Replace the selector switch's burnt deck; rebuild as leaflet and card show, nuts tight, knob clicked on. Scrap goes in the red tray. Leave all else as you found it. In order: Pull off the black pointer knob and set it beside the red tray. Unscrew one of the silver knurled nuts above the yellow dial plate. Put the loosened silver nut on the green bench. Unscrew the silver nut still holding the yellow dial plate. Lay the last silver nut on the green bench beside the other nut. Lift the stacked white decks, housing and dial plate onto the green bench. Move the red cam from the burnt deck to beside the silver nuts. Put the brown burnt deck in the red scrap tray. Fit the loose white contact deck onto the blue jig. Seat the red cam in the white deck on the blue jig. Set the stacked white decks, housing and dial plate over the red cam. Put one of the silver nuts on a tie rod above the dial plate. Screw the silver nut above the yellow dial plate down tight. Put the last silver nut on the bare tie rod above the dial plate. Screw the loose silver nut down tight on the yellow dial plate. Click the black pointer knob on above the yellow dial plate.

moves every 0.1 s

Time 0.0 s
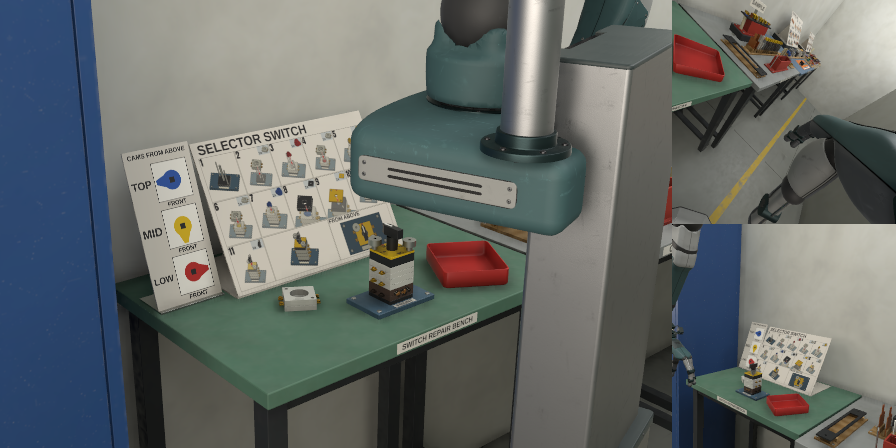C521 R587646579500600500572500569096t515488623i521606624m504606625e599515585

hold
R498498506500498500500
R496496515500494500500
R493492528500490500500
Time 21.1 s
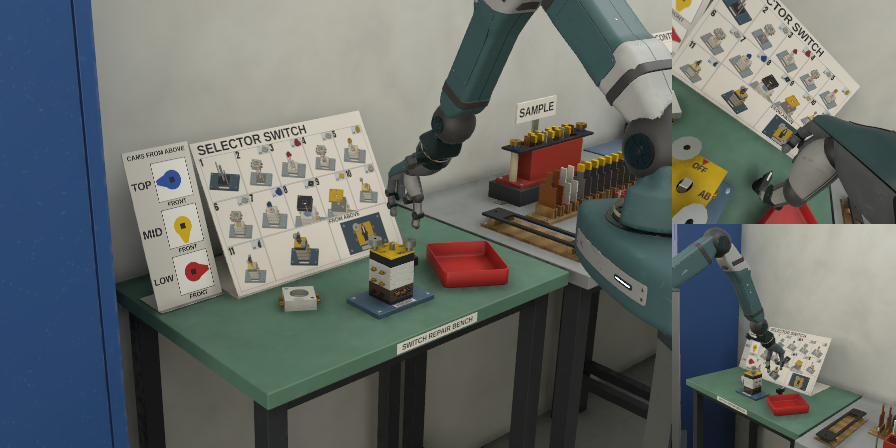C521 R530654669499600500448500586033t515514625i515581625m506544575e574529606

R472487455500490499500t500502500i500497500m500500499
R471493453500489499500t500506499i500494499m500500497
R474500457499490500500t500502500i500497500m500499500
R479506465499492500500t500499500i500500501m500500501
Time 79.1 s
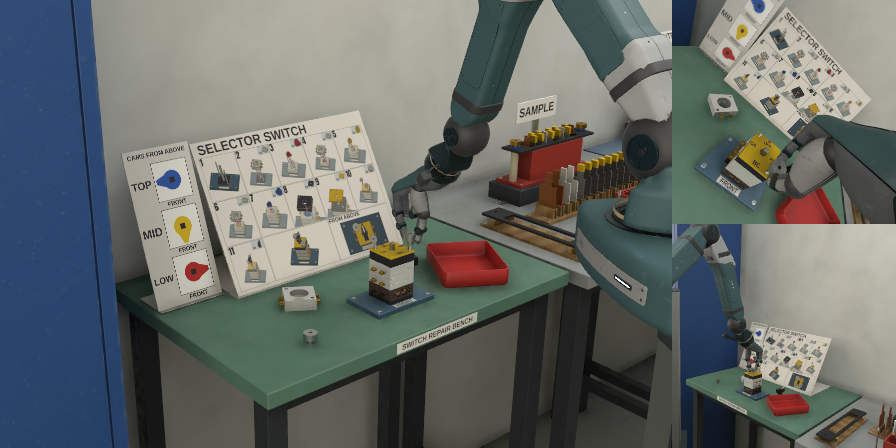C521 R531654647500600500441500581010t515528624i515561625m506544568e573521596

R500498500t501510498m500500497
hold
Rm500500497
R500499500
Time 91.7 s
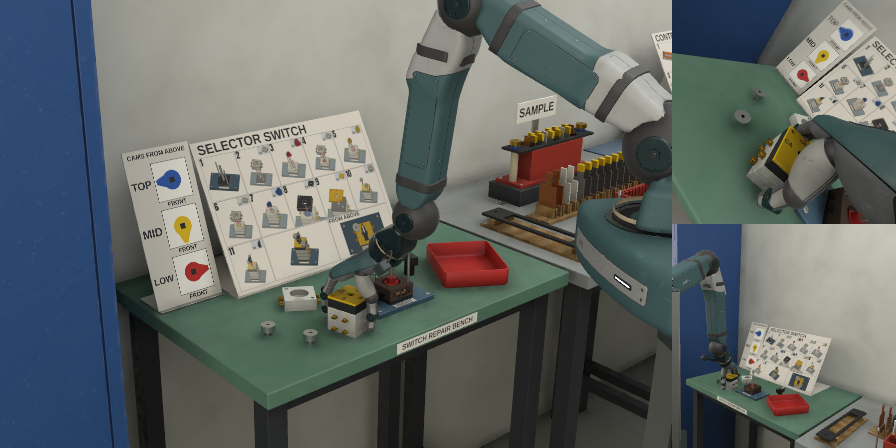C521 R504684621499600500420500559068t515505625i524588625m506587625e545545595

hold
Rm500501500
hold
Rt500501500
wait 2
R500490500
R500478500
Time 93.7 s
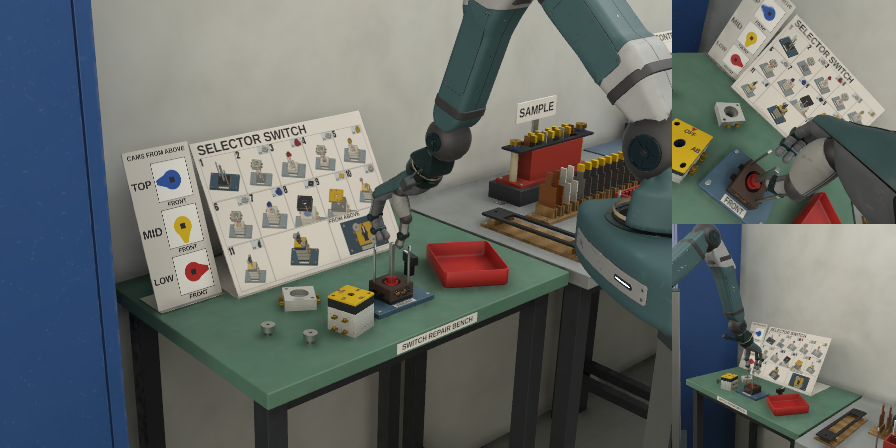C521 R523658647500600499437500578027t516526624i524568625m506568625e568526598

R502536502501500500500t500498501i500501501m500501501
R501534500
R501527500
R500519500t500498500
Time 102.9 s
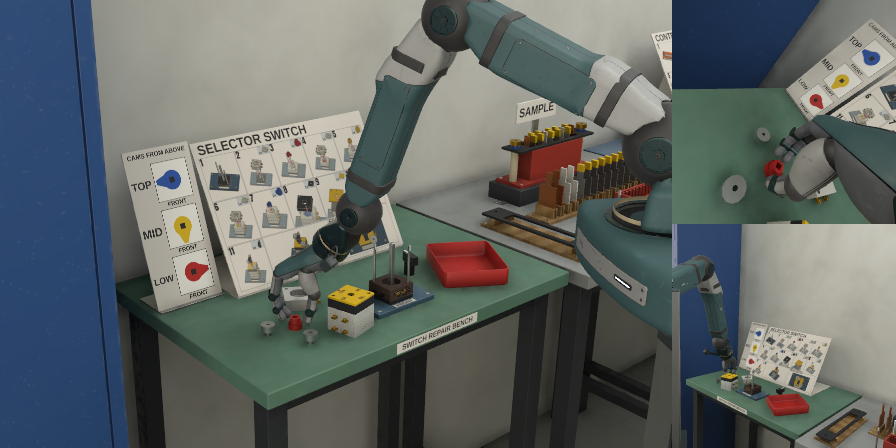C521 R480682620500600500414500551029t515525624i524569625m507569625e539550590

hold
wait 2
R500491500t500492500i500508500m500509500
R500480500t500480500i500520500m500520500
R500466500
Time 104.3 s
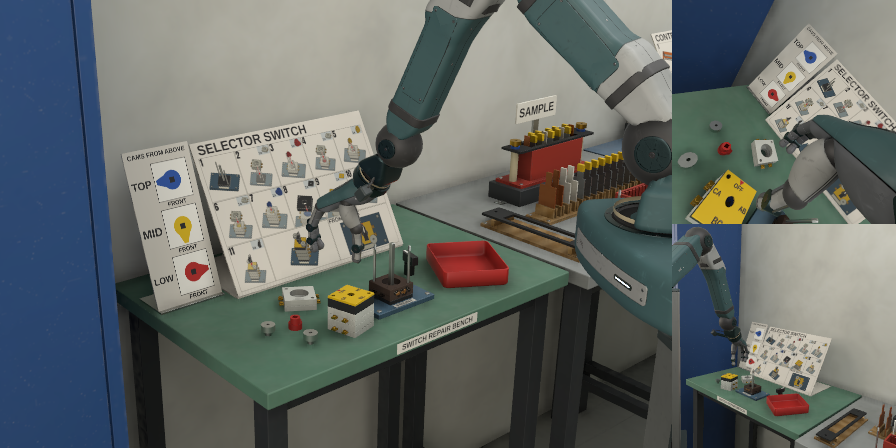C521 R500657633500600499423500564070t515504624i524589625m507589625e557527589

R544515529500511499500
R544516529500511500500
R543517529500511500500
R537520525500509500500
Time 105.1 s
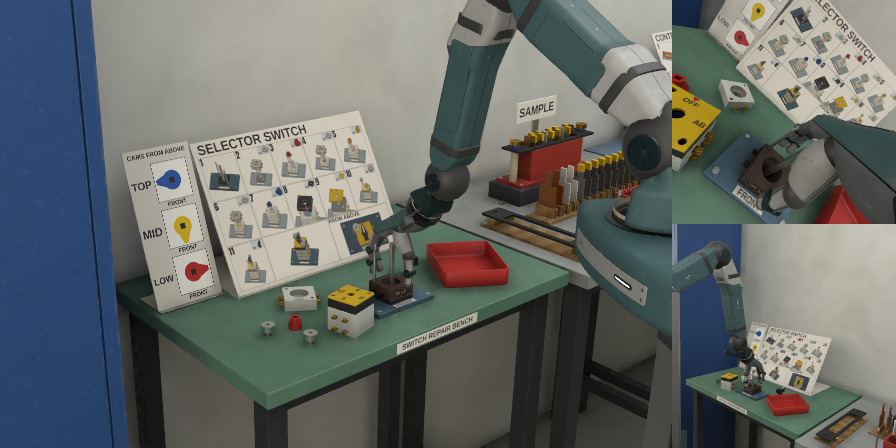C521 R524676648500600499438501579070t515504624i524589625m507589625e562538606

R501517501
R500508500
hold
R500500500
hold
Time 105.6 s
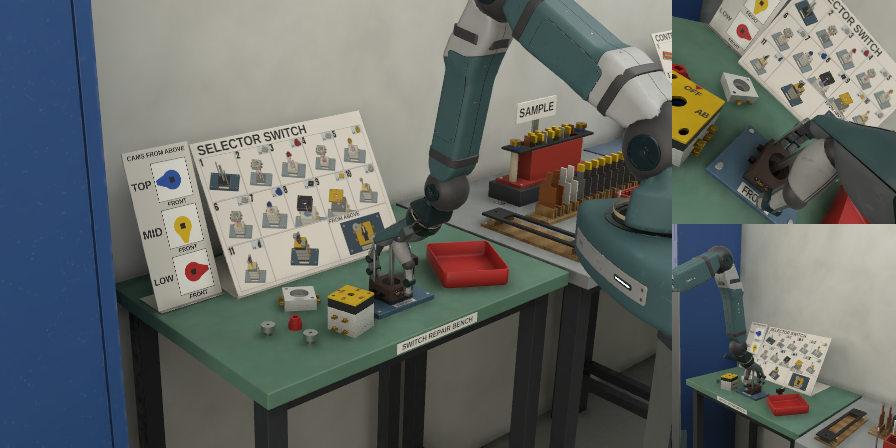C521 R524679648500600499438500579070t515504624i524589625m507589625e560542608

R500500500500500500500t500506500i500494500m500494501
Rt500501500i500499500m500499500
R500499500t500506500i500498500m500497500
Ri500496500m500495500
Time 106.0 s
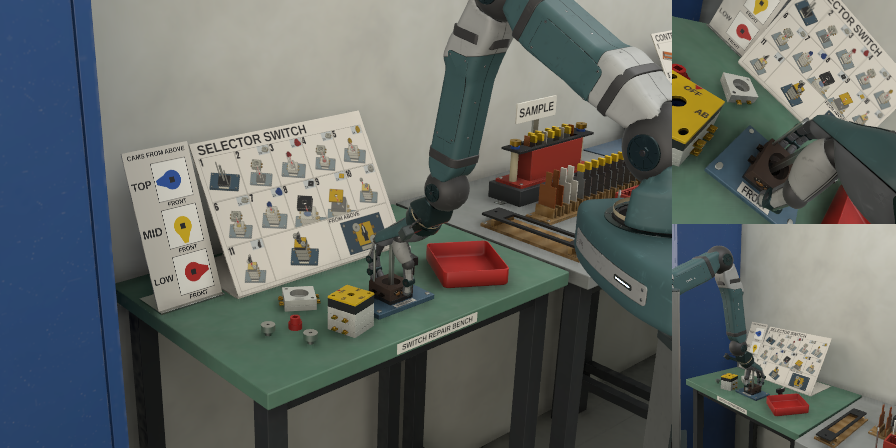C521 R524679648500600499438500579062t515508625i524586626m507585625e560542608

hold
Rt500504500i500495500m500495500
Rt500504500i500495500m499500500
Rt500501500i500499500m500499500
Rt500506500i500498500m500496500
Rt501512499i499495500m500493499
Rt501515498i499493499m500493498
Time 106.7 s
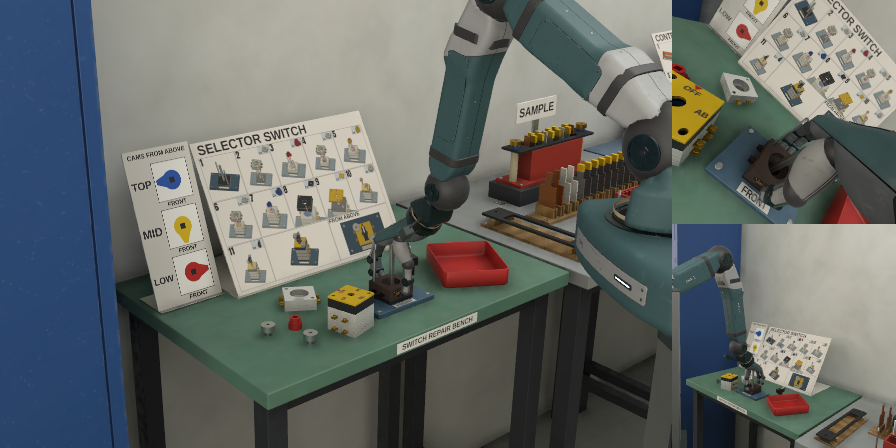C521 R524679648500600499438500579054t515511625i524581626m507581626e560542608

R500496500
R500492500t501515498i500492499m500491498
R500488500
R500487500
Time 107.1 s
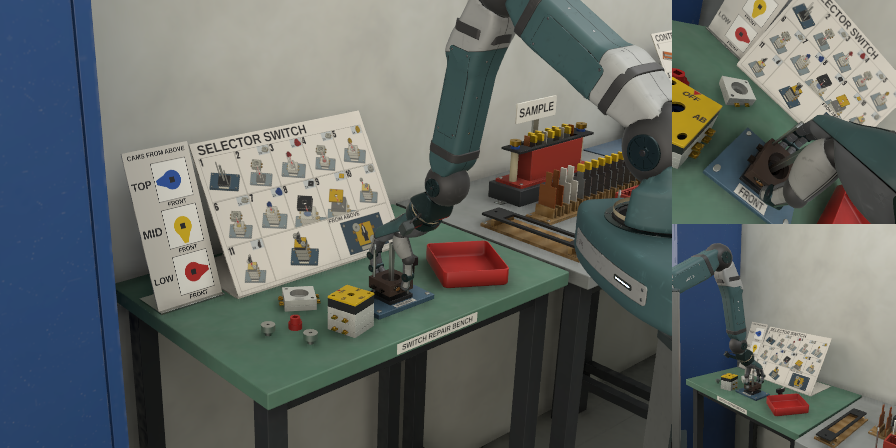C521 R524676648500600499438500579053t515512624i524580625m507580625e561539607

R500486500
R500486500
R500486500
R500486500
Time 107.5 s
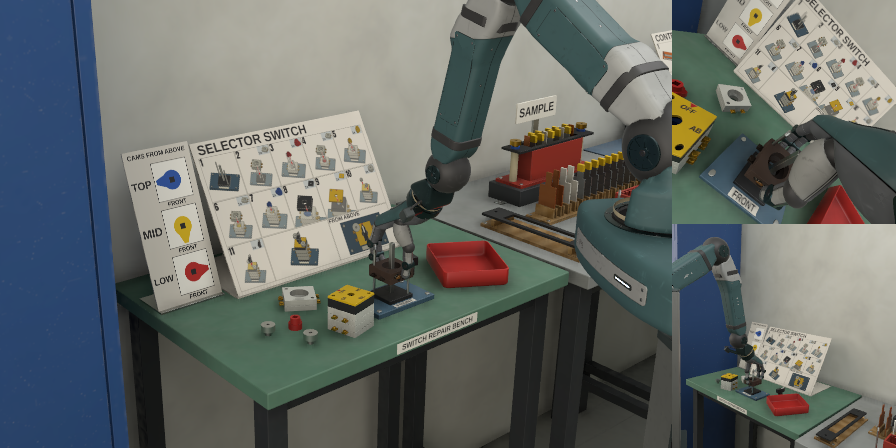C521 R524670648500600499438500579053t515512624i524580625m507580625e563535604

R500486500
R500487500
R500486500
R500486500
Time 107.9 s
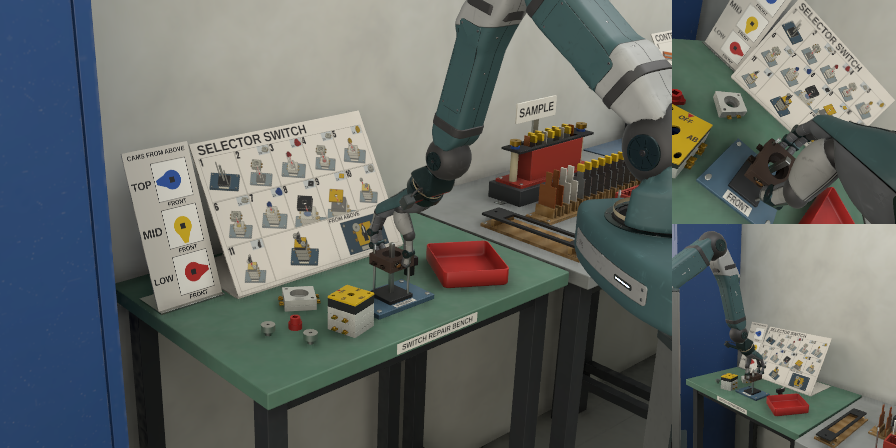C521 R524665648500600499438500579053t515512624i524580625m507580625e566530602

R500486500
R500487499
R500486500
R500486500
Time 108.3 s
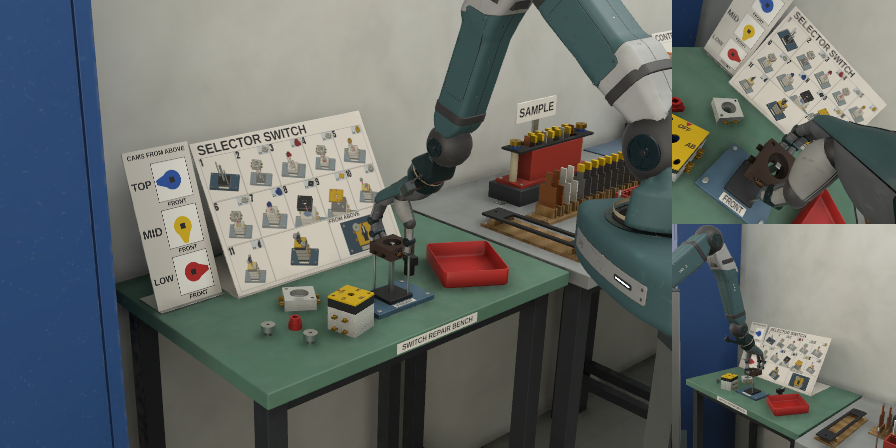C521 R524659648500600499438500579053t515512624i524580625m507580625e568526599

R500486500
R500487500
R500487500
R500488500
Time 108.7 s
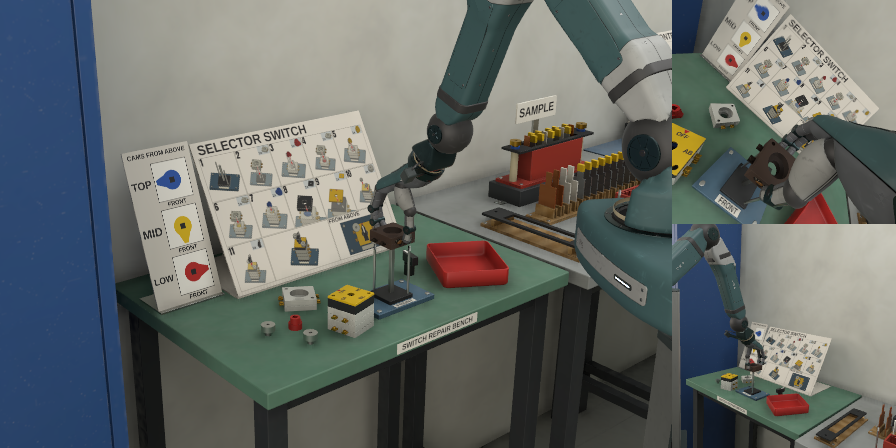C521 R524653648500600499438500579053t515512624i524580625m507580625e570523596

R500493500
hold
hold
R505493504500501500500
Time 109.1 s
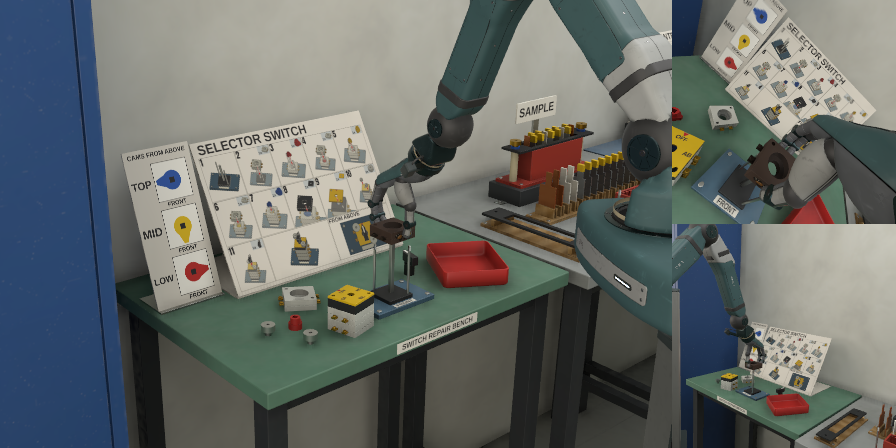C521 R524651648500600499438500579053t515512624i524580625m507580625e571522595

R512489509500503500500
R523498519500507500500
R534512528500510500500
R539521533500512500500
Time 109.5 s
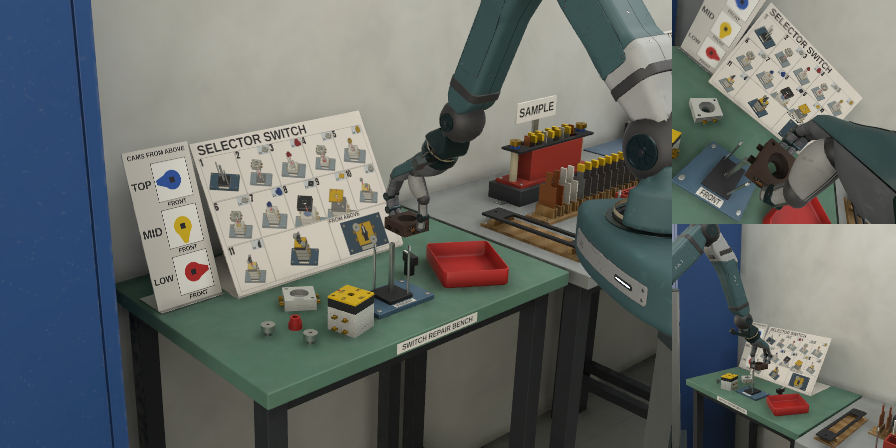C521 R533651655500600499446500584053t515512624i524580625m507580625e575522598

R541524534500512500500
R542525533500512500500
R542525533500512500500
R539525532500511500500
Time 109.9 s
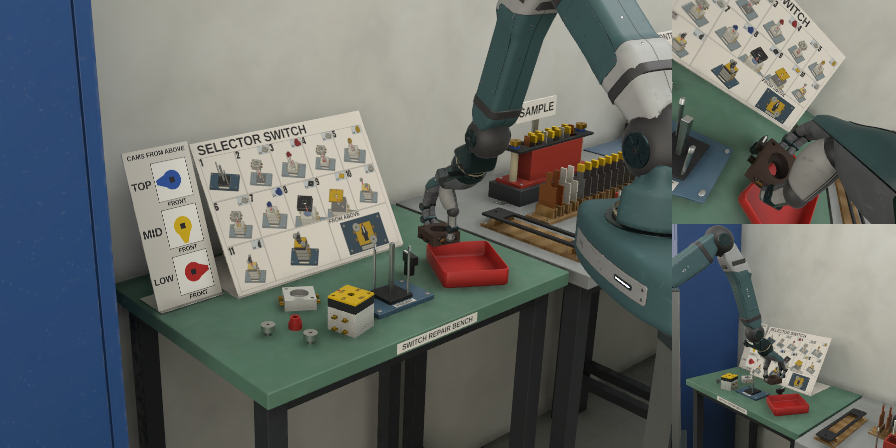C521 R550662669499600499462501592053t515512624i524580625m507580625e580530610

R536525529500510500500
R527521520501507500500
R517516512501504500500
R508509505
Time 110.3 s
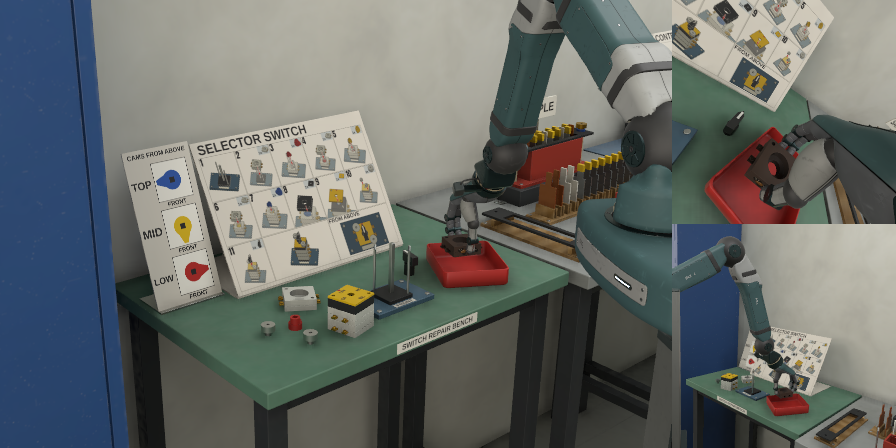C521 R561671677498600499472501596053t515512624i524580625m507580625e584538618

hold
hold
hold
R503506502500501500500
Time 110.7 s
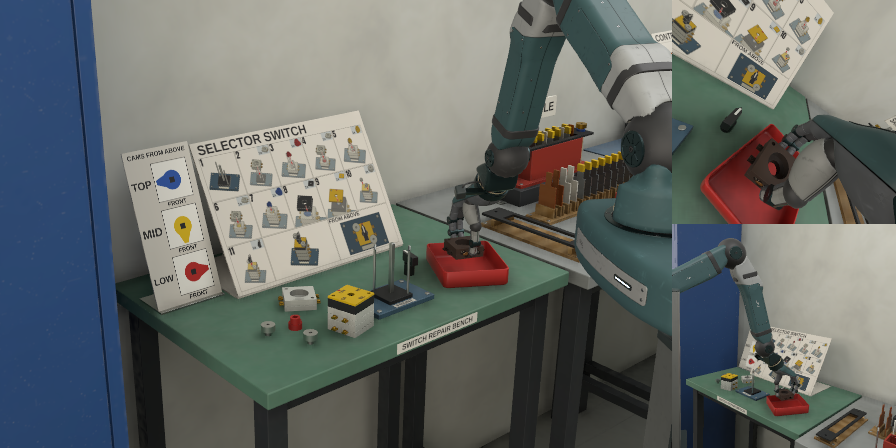C521 R562672678499600499472500596053t515512624i524580625m507580625e585538618

R505514504500502500500
R504519503
R502520501
R501517500
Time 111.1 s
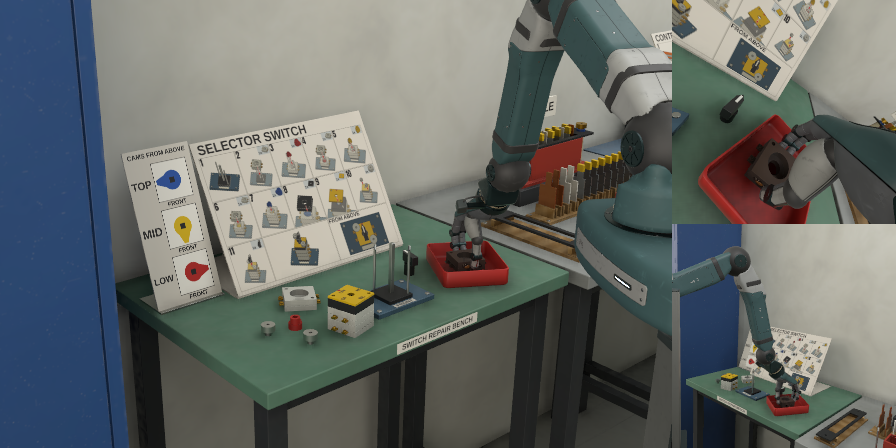C521 R563680679498600499473501596053t515512624i524580625m507580625e584544622

R500512500t500512499i499495499m500494499
R500506499t500504500i500498500m500498500
Rt500499500i500501500m500501500
Rt500497500i500503500m500503500
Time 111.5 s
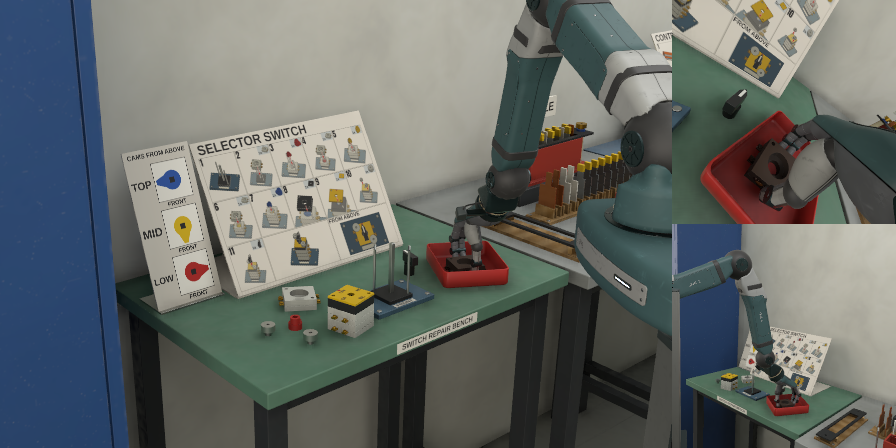C521 R563682679498600499473500596056t515510624i524581625m507581625e584547624

R500500500t500495500i500505500m500505500
Rt500494500i500507500m500507500
Rt500497500i500505500m499505500
Ri500502500
hold
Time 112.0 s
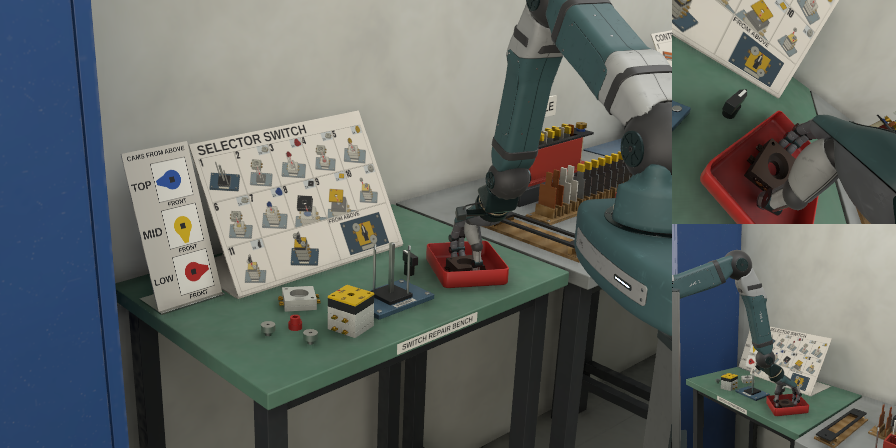C521 R563683679498600499473500596067t515505624i524588625m506588625e584547624

hold
R500490500
R500478500t500507500i500494500m500494500
R497468499499500500500t500513500i500488500m500488500
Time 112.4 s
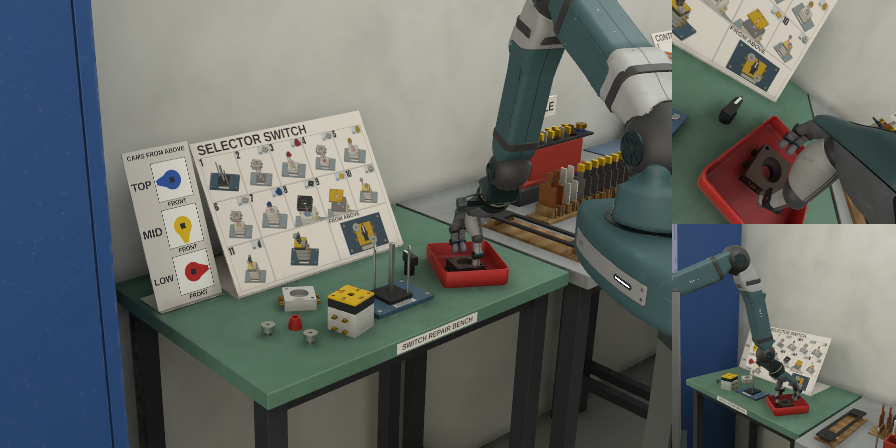C521 R563677679498600499473500596060t515509624i524584625m506585625e585543622

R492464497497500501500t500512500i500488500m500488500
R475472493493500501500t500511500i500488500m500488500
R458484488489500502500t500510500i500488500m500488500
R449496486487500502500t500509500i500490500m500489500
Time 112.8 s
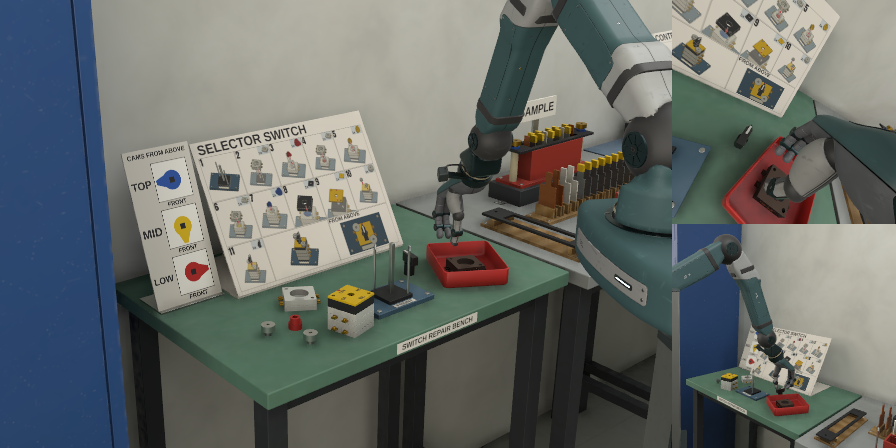C521 R551667675496599488473511596030t515523625i524568625m506569625e582535615

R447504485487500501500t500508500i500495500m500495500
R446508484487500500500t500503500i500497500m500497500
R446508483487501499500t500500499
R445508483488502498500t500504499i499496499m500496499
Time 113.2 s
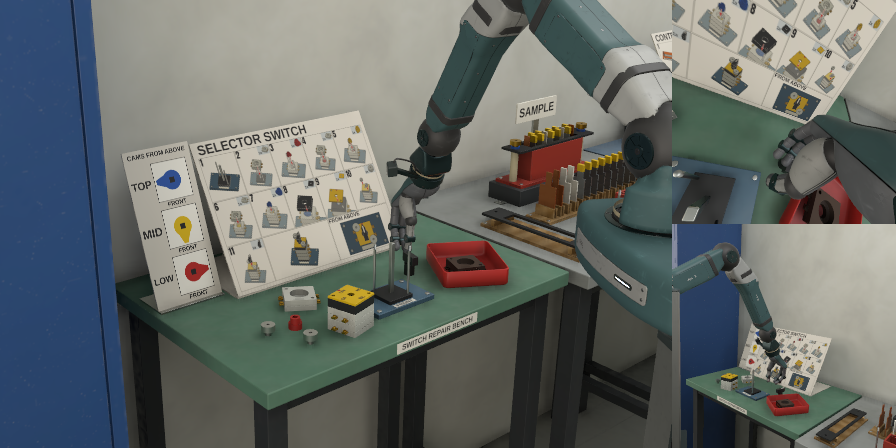C521 R528669668496595469475529592021t515528624i524564625m506564625e570540613

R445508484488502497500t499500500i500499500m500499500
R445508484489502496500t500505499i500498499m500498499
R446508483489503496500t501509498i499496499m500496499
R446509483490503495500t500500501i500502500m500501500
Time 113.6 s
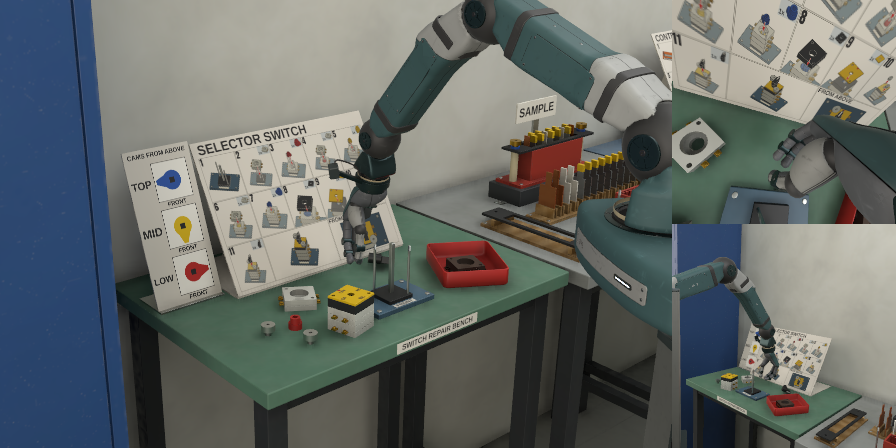C521 R505673661500588453480546586011t516534623i523560624m506560624e557551612

R447509484490503494500t500497501i500503501
R449508484491504494500
R453507486493504494500
R464505489495503495500
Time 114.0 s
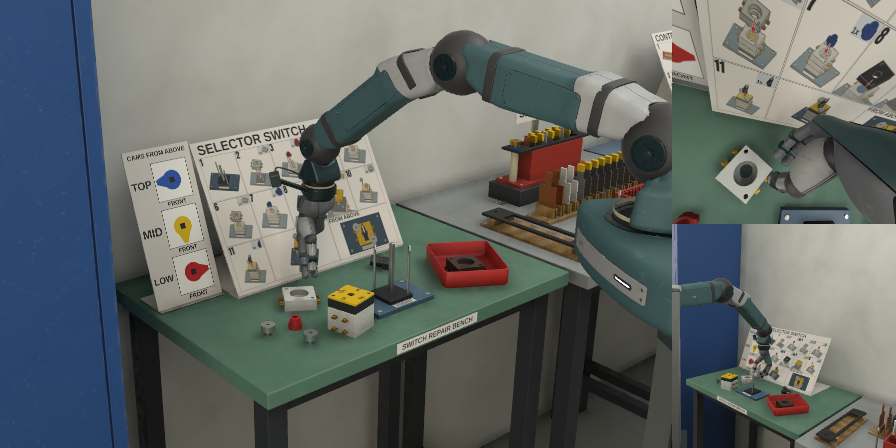C521 R485676655505581442489558581018t515530624i524564625m506563625e546570609

R476504493497502497500
R488501497
R496500499500500500500
R500499500
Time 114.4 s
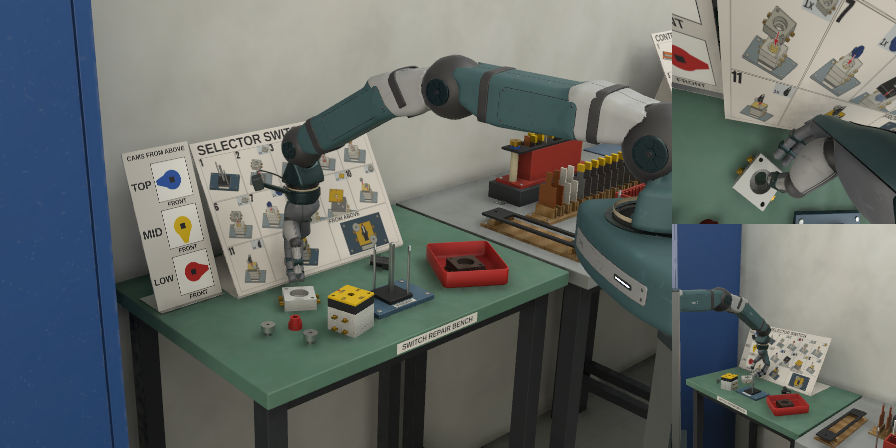C521 R480677653506580440491560579018t515530624i524564625m506563625e543579608

R500500501500500500500
R500499501
hold
R500501500
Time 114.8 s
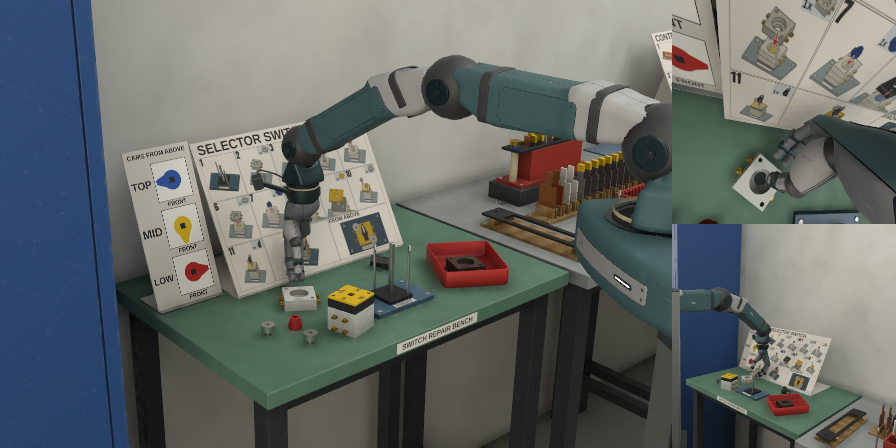C521 R480677653506580440491560579018t515530624i524564625m506563625e543579608

R500507498
R501513496
R501515495500499500500
R501514496
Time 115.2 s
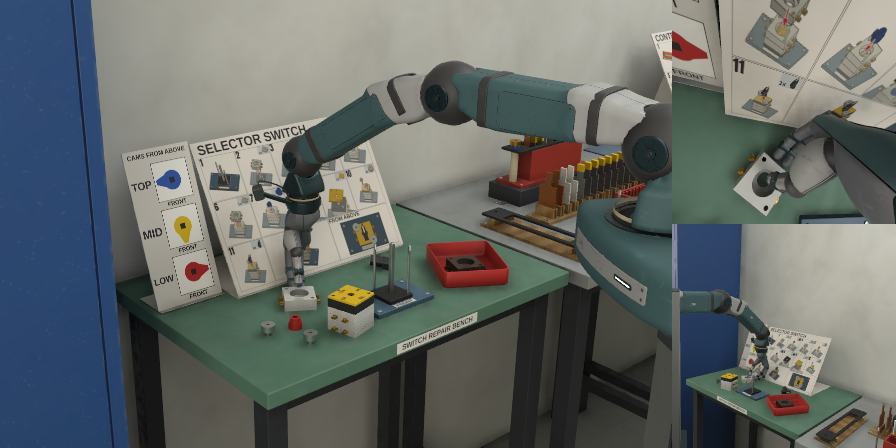C521 R480682652507580440491560579018t515530624i524564625m506563625e542582608

R500508498
R500502499
hold
Rm501502501
Rt500504500i500495500m500497501
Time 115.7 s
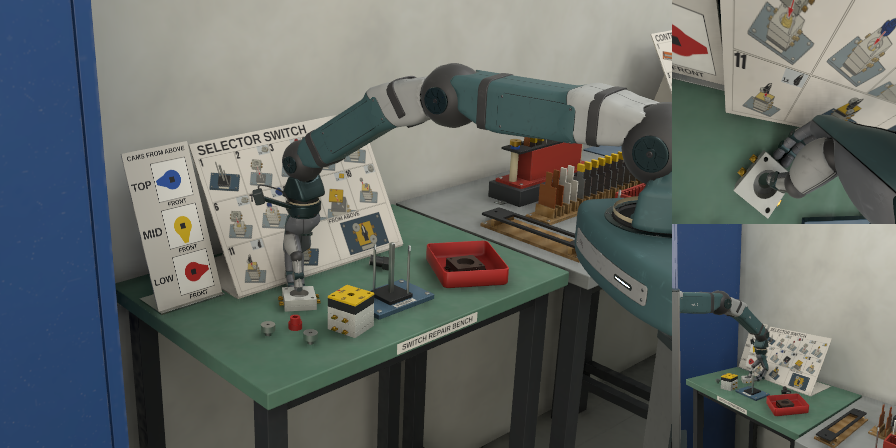C521 R480683651507580440491560579018t515530624i524564625m506562625e542583608

hold
Rt500504500i500494500m500496500
Rt500499500i500494500m501500500
Rt500504499i500498499m500498499
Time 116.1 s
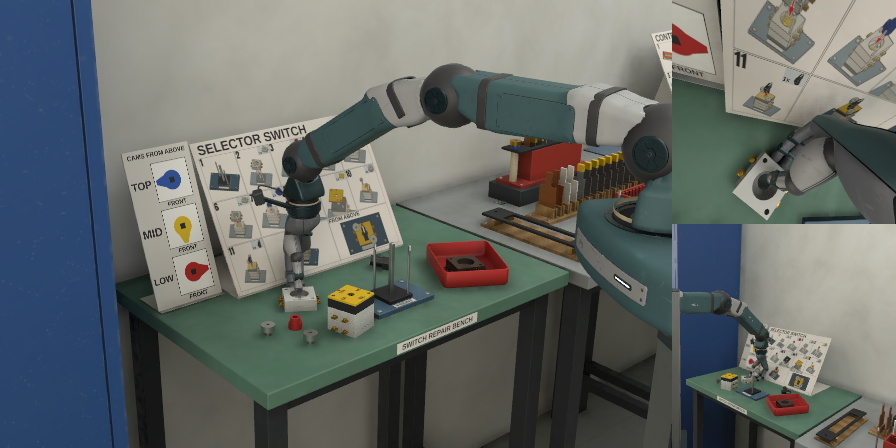C521 R480683651507580440491560579013t515531625i524559626m507560626e542583608

Rt501508498i499498499m500497499
R500500500500499500500
R499501499500495500500t501508498m500497499
R498501497500489500500i500498499
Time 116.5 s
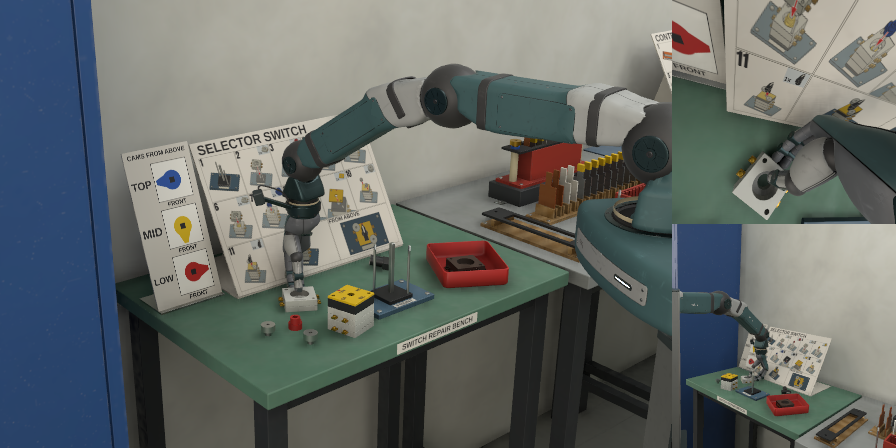C521 R480683651509580441488560579012t515532624i523558626m507559625e542583608

R497501494500481500500
R496502492500474500500
R495501491500470500500
R496501489500468500500
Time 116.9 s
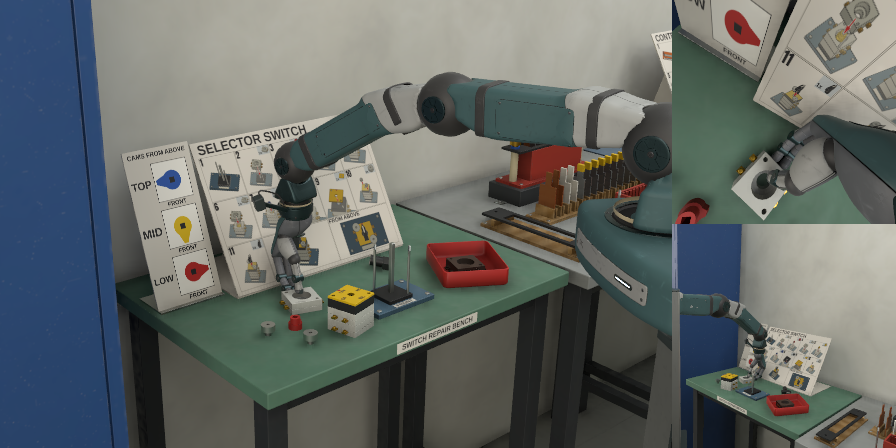C521 R479683649528580447462560570011t516532624i524559625m507559625e540586606

R496502489500469500500
R497501489500472499500
R498501491500479499500
R499501494500486500500t499505499
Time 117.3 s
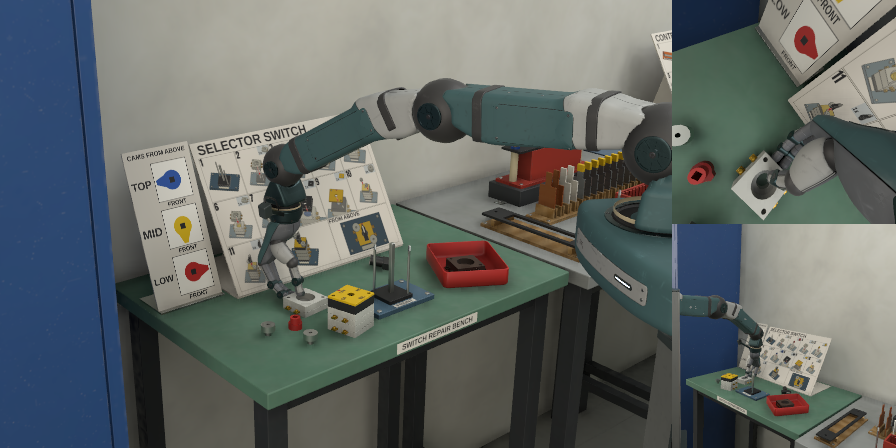C521 R479683645547580462438560550011t516532624i524558625m507558625e538587604

R500501497500493500500t500502500i500499500m500499500
Rt500499500i500501500m500501500
Rt500497500i500504500m500504500
hold
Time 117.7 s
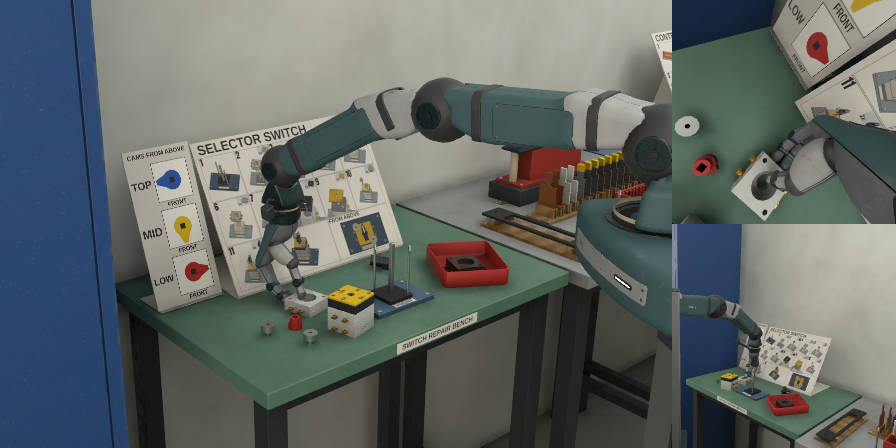C521 R479683644549580465435560546015t516530625i524560625m507559625e538587603

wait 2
Rt500501500m500503501
Rm500504501
hold
Rm500504501
hold
Rm500504502
R500500500
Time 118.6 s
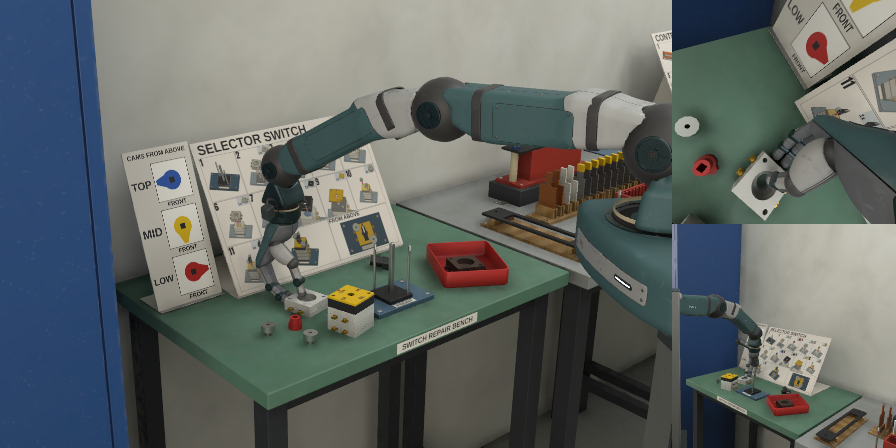C521 R479683644549580465435560546017t516529625i524562625m506561625e538587603

R501492500m501505502
R501484500t500495500i500506500m501510501
R502480499503500504500t500484499i500518500m500518499
R504481497506501508500t500476500i500525500m499523499
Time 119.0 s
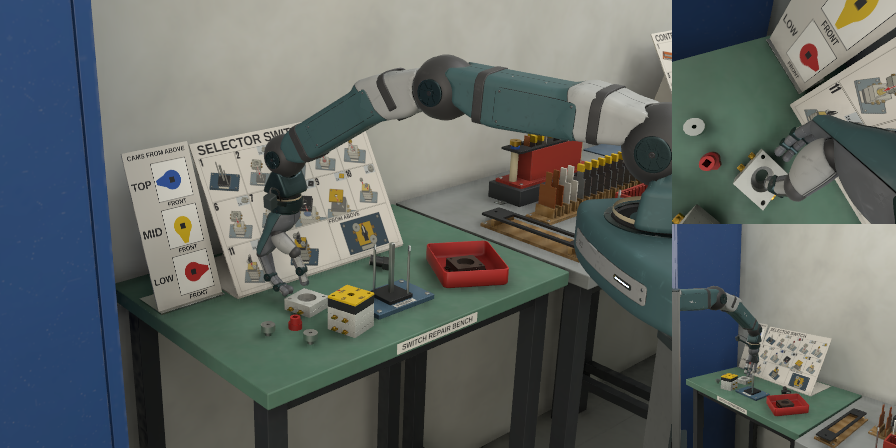C521 R479677644546583468432556548040t516520625i524574626m507577626e539578603

R506486496508501511500
R507494496510501513500i500510500
R508499495510502514500
R509500495511502515500
